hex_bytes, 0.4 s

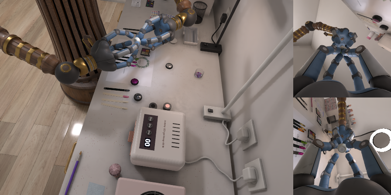R -25 534 609, 79 1 61, 52 -53 -67, 42, tips 0 -31 179, 30 0 179, 0 31 178, -30 0 179. L 13 533 639, -79 0 -61, 20 94 -26, 0, tips 0 11 174, 18 0 178, 0 -9 172, -20 0 178. Camera 1442, 6 84 54, 100 -7 0

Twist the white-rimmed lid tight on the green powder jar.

8037FE8037FF8017A9C4E800800800800800800800800800800800800800800800800800800FFF800800800800800800800800800800800800
